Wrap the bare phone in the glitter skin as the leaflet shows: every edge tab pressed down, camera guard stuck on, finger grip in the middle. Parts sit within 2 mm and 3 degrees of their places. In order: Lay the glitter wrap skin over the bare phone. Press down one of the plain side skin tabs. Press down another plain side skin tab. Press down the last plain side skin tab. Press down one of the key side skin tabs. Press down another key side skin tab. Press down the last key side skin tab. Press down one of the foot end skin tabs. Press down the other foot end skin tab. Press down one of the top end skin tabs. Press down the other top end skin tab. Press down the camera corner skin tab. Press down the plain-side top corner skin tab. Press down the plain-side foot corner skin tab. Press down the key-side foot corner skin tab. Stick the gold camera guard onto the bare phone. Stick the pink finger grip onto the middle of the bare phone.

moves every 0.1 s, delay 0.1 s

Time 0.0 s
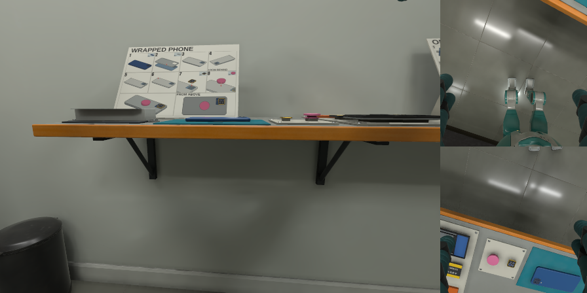C511 R550457329500600500404500472126t500425646i512574647m488574647e604419281 L445458319500600500596499528126t500575645i512426647m488426647e400419263 E484511

hold
L500501500
R500501500e501498500 Le499498500
Re501495500 Le499496500
Re502492499 Le498493499
Re502491499 L500501500e498492499
R500501500e502488499 L500501500e498490499
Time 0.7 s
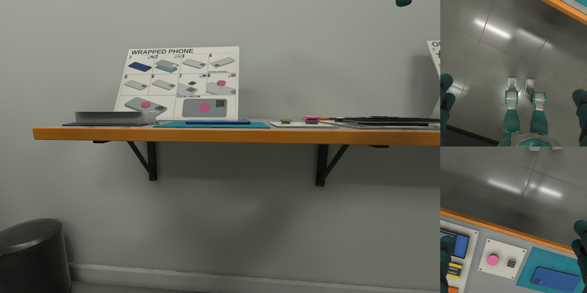C511 R550460328500600500404500472126t500425646i512574647m488574647e605419280 L445460319500600500596500528126t500575645i512426647m488426647e400420263 E484511

Re503486499 Le497489499
Re502483499 L500501501e498486499
R500502500e502482498 Le498485498
Re501480498 Le499485498
Re500479497 L500501500e499484498
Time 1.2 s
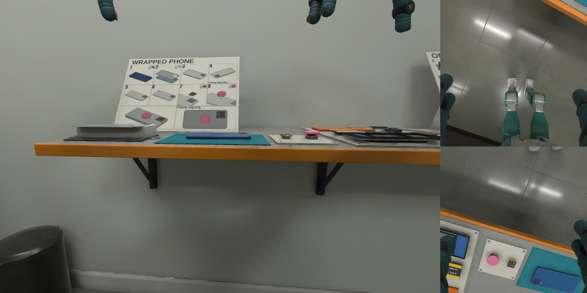C511 R550469327500600500404500472126t500425646i512574647m488574647e606421279 L446470318500600500596500528126t500575645i512426647m488426647e399423261 E484511

Re499478497 Le500484498
Re498477497 Le500484498
R500500500e497475497 L500500500e501483498
Re496475496 Le502483497
Re495477496 Le503485497
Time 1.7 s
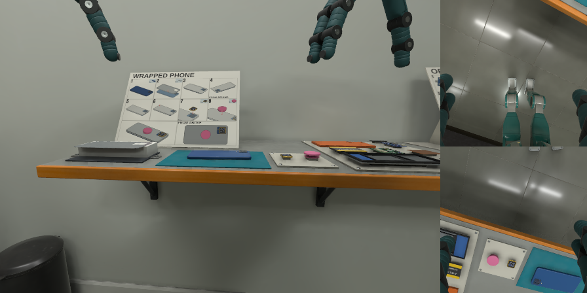C511 R550483326500600500404500472126t500425646i512574647m488574647e606421275 L446483316500600500596500528126t500575645i512426647m488426647e400427258 E484511

R501500500e495481497 L500500500e503488498
R500498500e496485497 Le503489497
Re497488498 L500499500e502492497
R500499499 L500499499e501495498
R500498500 Le500497498
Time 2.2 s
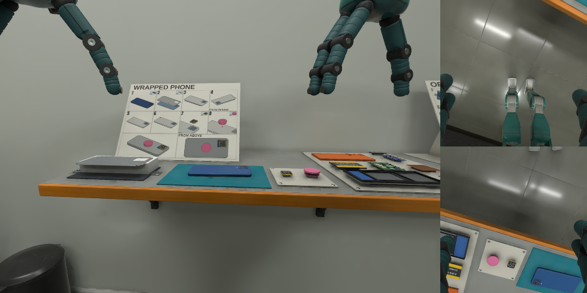C511 R551492325500600500404500472126t500425646i512574647m488574647e603420273 L446492315500600500596500528126t500575645i512426647m488426647e402430256 E484511

hold
hold
hold
hold
hold
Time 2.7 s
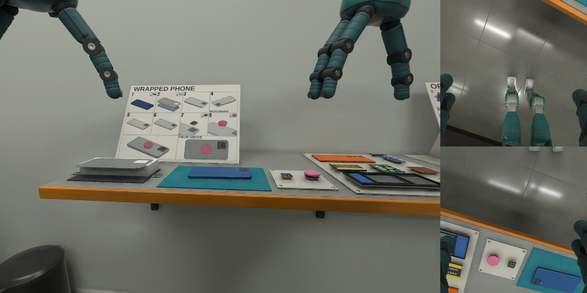C511 R551493325500600500404500472126t500425646i512574647m488574647e603421273 L447494315500600500596500528126t500575645i512426647m488426647e402431255 E484511

B505502495
B515505483
B529508468
B542512455
B551514446
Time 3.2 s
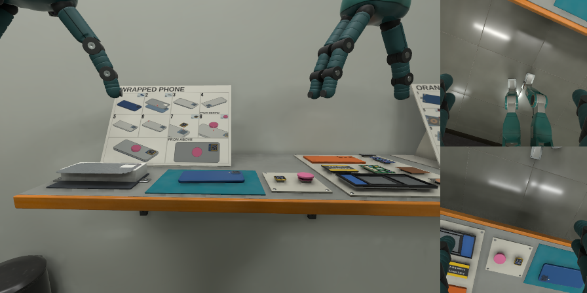C511 R551493324500600501404500472126t500425646i512574647m488574647e603421273 L447493315500600501596500528126t500575645i512426647m488426647e402431252 E484511

B557515440
B558515438
B555515440
B549513446
B540511456
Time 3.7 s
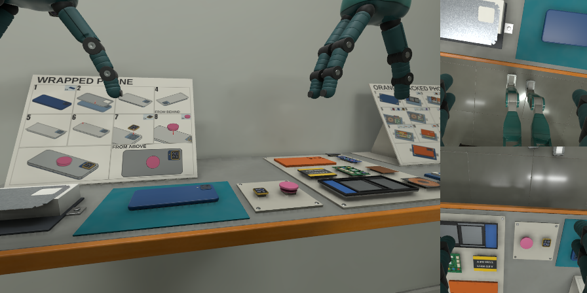C511 R551493325500600500404500472126t500425646i512574647m488574647e604421272 L447494315500600500596500528126t500575645i512426647m488426647e403430250 E484511

B528508469
B514504484
hold
hold
hold
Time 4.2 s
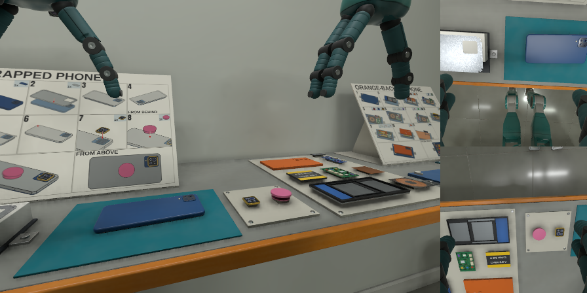C511 R551493325500600500404500472126t500425646i512574647m488574647e603421272 L447494315500600500596500528126t500575645i512426647m488426647e402430255 E484511

hold
hold
hold
hold
hold
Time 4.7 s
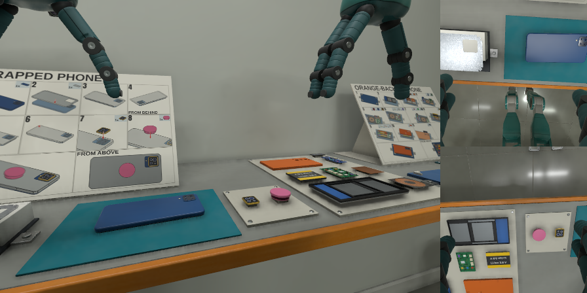C511 R551493324500600500404500472126t500425646i512574647m488574647e603421272 L447493315500600500596500528126t500575645i512426647m488426647e402430255 E484511

hold
hold
E510498
E532495
E555491
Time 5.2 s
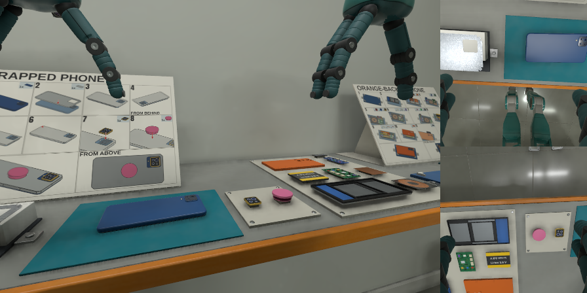C511 R553493323500600500403500474126t500425646i512574647m488574647e604421270 L448493316500600500597500526126t500575645i512426647m488426647e403431257 E485510

E564490
E550492
hold
hold
hold
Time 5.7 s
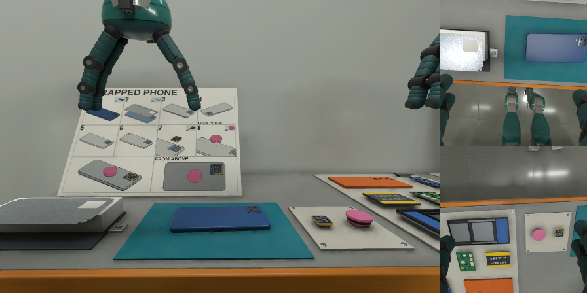C509 R575494307500600500400500499126t500425646i512574647m488574647e611422243 L472494326500600500600500501126t500575645i512426647m488426647e413431281 E500508

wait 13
R501500500
R503499501501500500500
R507498502502500501500
R511497502503500502500e507502493
R515497503503500502500e508502490
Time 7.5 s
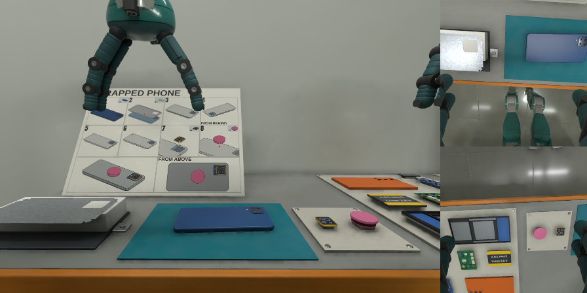C509 R577493307499600502400499499126t500425646i512574647m488574647e613423241 L473494326500600500600500500126t500575645i512426647m488426647e413431282 E500508

R518497504504500502500e510504489
R522498504505500503500e514508487
R524497505507499504500e516510484
R525499505507499504500e518513484
R526502504507498504500e519517485
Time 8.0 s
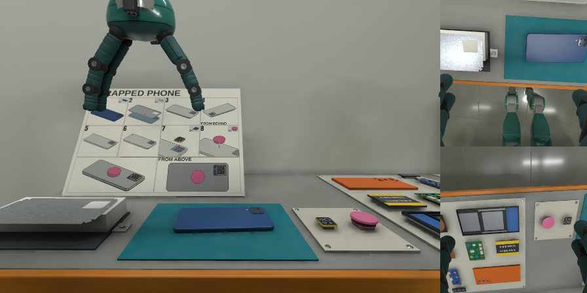C509 R586492309494599509400494499126t500425646i512574647m488574647e619426234 L473494326500600500600500500126t500575645i512426647m488426647e413432282 E500508

R525505505507497505500e520520485
R523510506507497506500e520524488
R521513507508495506500e519526489
R516518508508493506500e519531493
R509522510507492507500
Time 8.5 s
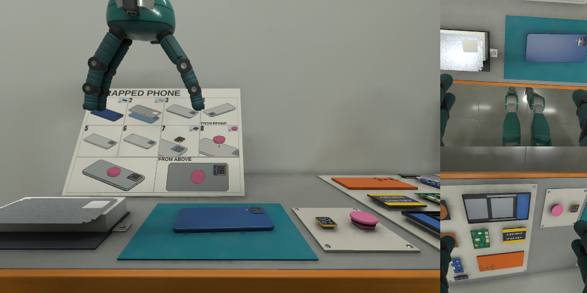C509 R600495313482595524402484491126t500425646i512574647m488574647e630438227 L473494326500600500600500500126t500575645i512426647m488426647e413431282 E500508

R503524513507491507500
R496527514506488505500e512535508
R489527514506486504500
R480527516505483503500e505535520
R474528515504482502500e502536525
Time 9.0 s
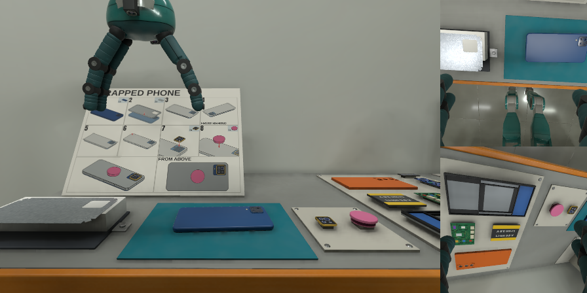C509 R600508320466589530408475469126t500425646i512574647m488574647e638457230 L473494326500600500600500500126t500575645i512426647m488426647e413431282 E500508

R469523516504481500500e497529527
R468519513503479498500e493524531
R469512510502477495500e490519533
R472507508501477492500e487513534
R474504507500477491500e485508533
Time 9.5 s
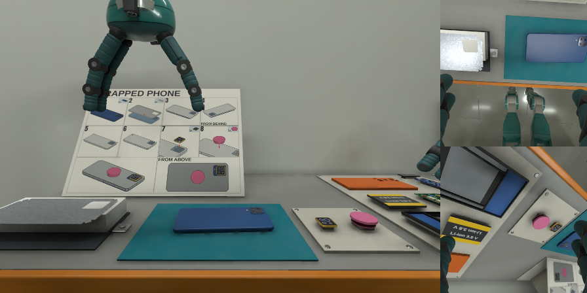C509 R584520327458588520427479435126t500425646i512574647m488574647e635473246 L473494326500600500600500500126t500575645i512426647m488426647e413431282 E500508

R475499508501477490500e482503534
R475498507501477490500e481500533
R476496506501478489500e480497531
R479493506501480489500e479494529
R481491506501482489500e479492526
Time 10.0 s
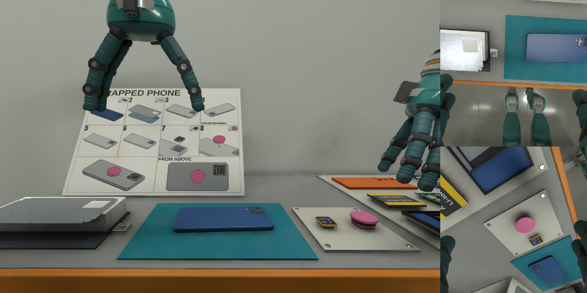C509 R572520330468595506455490411126t500425646i512574647m488574647e626474264 L473494326500600500600500500126t500575645i512426647m488426647e413431282 E500508

R483491505501483489500e479491524
R485490505501484490500e480490521
R487489505501486490500e482489518
R490490504501489491500e484490515
R492491503500491493500e486492512
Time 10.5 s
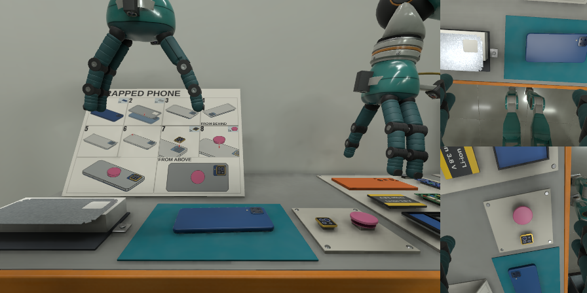C509 R562515333489599500488499401126t500425646i512574647m488574647e615469276 L473494326500600500600500500126t500575645i512426647m488426647e414431282 E500508

R493491502501493494500e489492508
R495495501501495495500e492494506
R497496501500496497500
hold
hold
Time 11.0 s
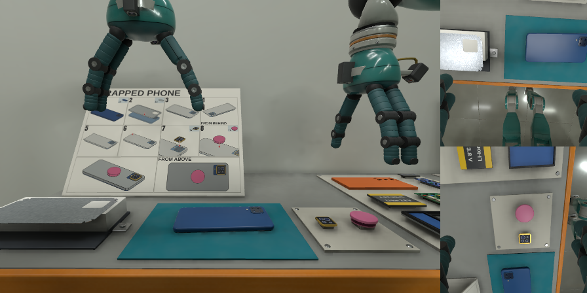C508 R559511334500600500501500400126t500425646i512574647m488574647e610466281 L473494326500600500600500500126t500575645i512426647m488426647e413431282 E500508

hold
hold
Rt500508500i500492500m500492500 L497502500500497500500t500492500i500509500m500509500
R499501500t500512500i500488500m500488500 L494504501500493500500t500488500i500512500m500512500
Rt500511500i500489500m500489500 L491506501500490500500t500489500i500511500m500511500
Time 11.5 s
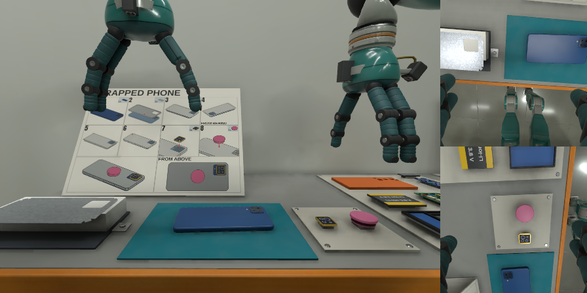C509 R559511335500600500501500400126t500427646i512572647m488572647e609465281 L472494326500600500600500502126t500573646i512428647m488428647e413431281 E500508

Rt500508499i500490499m500490499 L488508501500487500500t500496501i500501500m500501500
Rt500507500i500496500m500496500 L485510501500484500500t500489503i500508502m500508502
Rt500506500i500496500m500496500 L484510502500482500500t500500499i500503500m500503500
Rt500500501i500497500m500497500 L485510502500482500500t500500498
Rt500507502i500488501m500488501 L484511502500482500500t500502499i500499499m500499499
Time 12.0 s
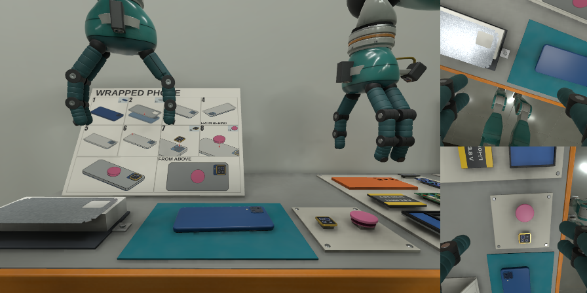C509 R559511335500600500501500400097t500443646i512557647m488557647e609466281 L465499327500600500595499532101t500560647i512442648m488442648e408433280 E500508

Rt500502500i500498500m500498500 L484511502500482500500t500485501i500510501m500510501
Rt500503499i500498500m500498500 L484510502500482500500t500499500i500499500m500499500e493500496
Rt500514499i500490500m500490500 L484511501500482500500t500503499i500498499m500498499e493499495
Rt500499499i500502499m500502499 L484510501500482500500
L484511502500481500500
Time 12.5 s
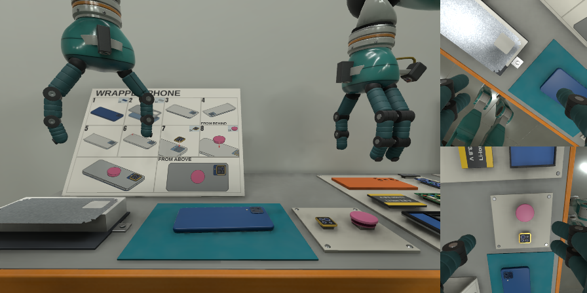C508 R559511335500600500501500400084t500449646i512550647m488550647e609466281 L457505328501600501581499559097t500557646i512443647m488443647e403433277 E500508

R500498500 L484509503500481500500
L484511502500482501500i500499500m500499500
L484511501500482501500
L484511501500482500500
L484511502500482500500
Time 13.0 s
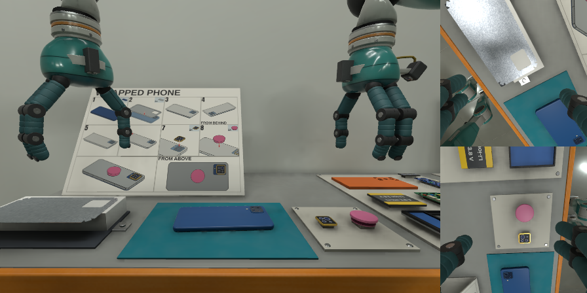C509 R559511334500600500501500400092t500445646i512553646m488553646e609465281 L447511329500600500552500585103t500560646i512440647m488440647e399435276 E500508

L484510502500482500500
L484510502500482500500
L484511502500482500500
L485510502500482500500e496499496
L486509502500484500500e497499497
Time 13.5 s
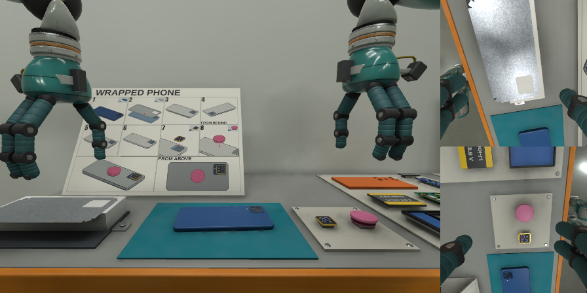C509 R559511334500600500501500400092t500445645i512553646m488553646e609466281 L438517330500600500520500598103t500561646i512440647m488440647e395438274 E500508

L488507502500487500500
L490507500500489500500
L493505501500492500500
hold
hold
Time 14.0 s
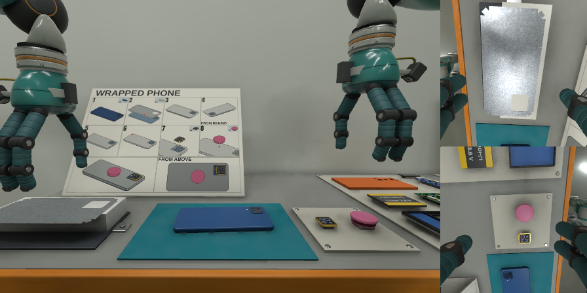C509 R559511334500600500501500400092t500445645i512553646m488553646e609466281 L433521331500600500499500600103t500561646i512440647m488440647e393438273 E500508

hold
hold
L499506500
L497513500
L496520499499500500500
L495524500
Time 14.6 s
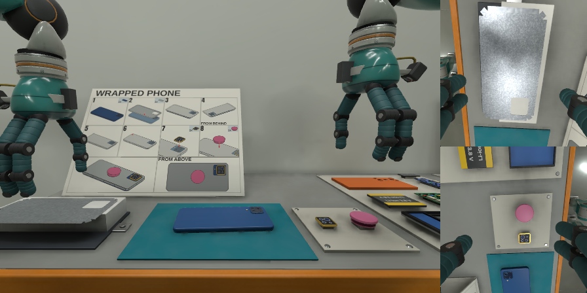C508 R559511334500600500501500400092t500445645i512553646m488553646e609466281 L432524331500600500500500600103t500561646i512440647m488440647e393440273 E500508

L496525500
L498523500
L499518500
L500513501500500500500
L500507502
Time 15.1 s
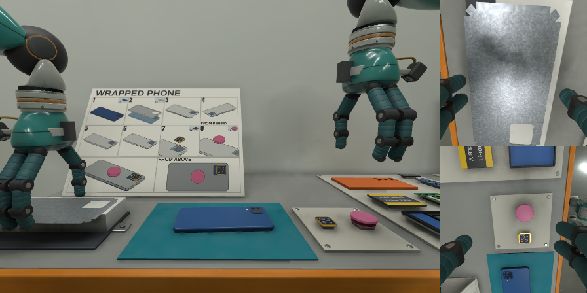C509 R559511334500600500501500400092t500445645i512553646m488553646e609466281 L431536330500600499500501600103t500561646i512440647m488440647e393445276 E500508

L500502504
L500498505
L500496504
L500496502
L500497500
